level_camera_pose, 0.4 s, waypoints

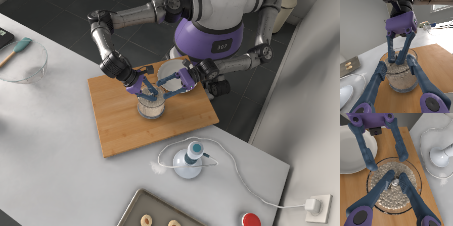R -32 720 426, 63 77 -10, -15 -1 -99, 11. L 8 706 448, -90 12 -42, -42 0 91, 50. Camera 1694, 4 90 43, 100 -5 0
R492680356563577490485499401011 L502676362410512458458500591050

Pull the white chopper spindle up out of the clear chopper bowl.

R492680356559576473458500409000 L502678362410514458458500591050
